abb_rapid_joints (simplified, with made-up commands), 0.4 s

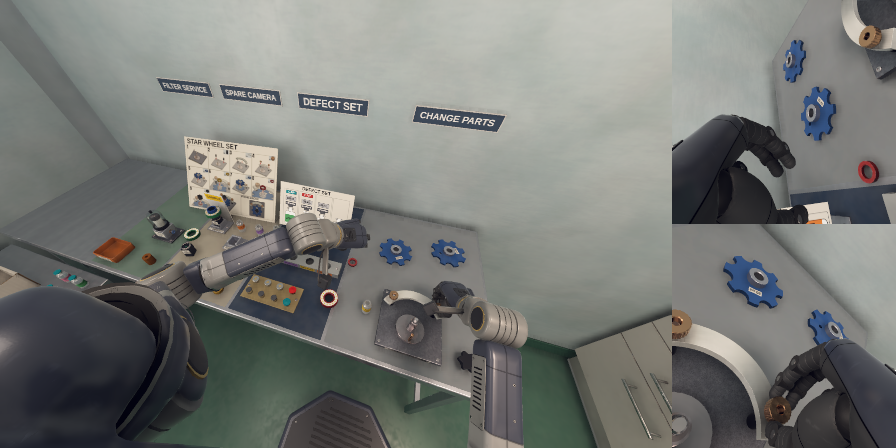R joints 70 0 -71 110 5 -73 -8, 448 -171 951, 1 1 -100, 99 16 1, 16, tips 14 30 124, 24 62 125, 5 61 125, -10 41 59, -21 40 54. L joints 54 53 -89 111 32 -60 -19, 511 117 1054, 51 25 -82, -44 90 0, 35, tips 15 -22 125, 24 -72 125, 7 -72 125, -10 -40 66, -21 -39 60. Torso joints 714. Base. Camera 108 26 1575, 65 21 -73, 31 -95 0
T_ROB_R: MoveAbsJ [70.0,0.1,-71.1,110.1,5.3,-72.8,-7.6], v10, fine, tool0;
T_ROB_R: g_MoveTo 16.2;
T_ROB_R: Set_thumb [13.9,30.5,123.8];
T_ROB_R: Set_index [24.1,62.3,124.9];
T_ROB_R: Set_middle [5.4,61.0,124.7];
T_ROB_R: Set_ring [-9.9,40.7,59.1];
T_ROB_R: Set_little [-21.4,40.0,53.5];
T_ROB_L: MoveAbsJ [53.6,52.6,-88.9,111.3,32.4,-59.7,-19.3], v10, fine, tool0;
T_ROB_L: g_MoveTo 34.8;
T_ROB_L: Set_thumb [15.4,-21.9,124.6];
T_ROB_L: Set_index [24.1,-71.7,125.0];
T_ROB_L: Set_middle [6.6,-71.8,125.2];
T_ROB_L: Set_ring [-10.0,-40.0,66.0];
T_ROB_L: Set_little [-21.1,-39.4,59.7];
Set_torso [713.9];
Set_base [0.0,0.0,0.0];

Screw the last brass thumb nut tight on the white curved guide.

T_ROB_R: MoveAbsJ [53.8,9.0,-76.5,107.8,-19.4,-84.9,47.8], v200, fine, tool0;
T_ROB_R: g_MoveTo 1.2;
T_ROB_R: Set_thumb [17.9,50.1,117.1];
T_ROB_R: Set_index [22.5,53.4,122.1];
T_ROB_R: Set_middle [5.2,51.7,120.8];
T_ROB_R: Set_ring [-9.9,42.2,56.2];
T_ROB_R: Set_little [-21.5,41.6,50.8];
T_ROB_L: MoveAbsJ [53.6,52.6,-88.9,111.1,32.5,-59.6,-19.4], v10, fine, tool0;
T_ROB_L: Set_thumb [15.3,-22.0,124.6];
T_ROB_L: Set_middle [6.6,-71.9,125.2];
T_ROB_L: Set_ring [-10.1,-39.5,65.2];
T_ROB_L: Set_little [-20.8,-39.4,59.9];
Set_base [0.1,0.1,0.0];
